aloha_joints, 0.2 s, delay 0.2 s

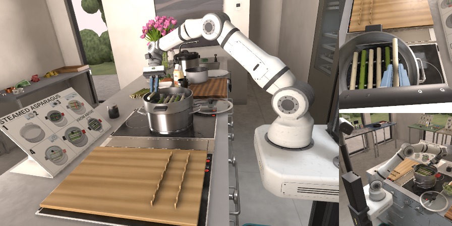R joints 29 44 66 30 91 55, 638 -196 1112, -2 58 -81, 100 1 -1, 12. Torso joints 549. Base. Camera 286 784 1419, 26 -88 -39, -97 -23 -11
[0.510, 0.765, 1.146, 0.521, 1.580, 0.960, 0.11, 0.549, 0.000, 0.000, 0.000]

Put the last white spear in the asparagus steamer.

[0.514, 0.804, 1.192, 0.521, 1.510, 0.915, 0.09, 0.549, 0.000, 0.000, 0.000]
